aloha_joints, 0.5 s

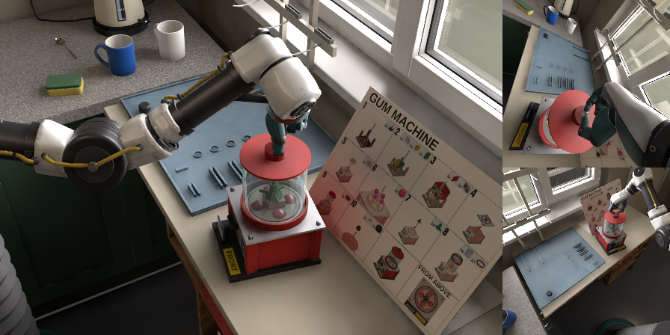R joints 63 47 53 59 -104 -57, 515 -554 262, 0 0 -100, 77 64 0, 4, tips 16 31 107, 19 55 108, 6 44 64, -10 42 58, -22 41 52. Torso joints 439. Base. Camera -158 -1092 969, 56 50 -66, 67 -74 0
[1.101, 0.822, 0.923, 1.032, -1.823, -0.989, 0.04, 0.016, 0.031, 0.107, 0.019, 0.055, 0.108, 0.006, 0.044, 0.064, -0.010, 0.042, 0.058, -0.022, 0.041, 0.052, 0.439, 0.000, 0.000, 0.000]

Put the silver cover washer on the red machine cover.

[1.083, 0.826, 0.927, 1.042, -1.813, -0.991, 0.00, 0.017, 0.033, 0.105, 0.020, 0.050, 0.106, 0.006, 0.044, 0.064, -0.010, 0.042, 0.058, -0.021, 0.041, 0.052, 0.439, 0.000, 0.000, 0.000]
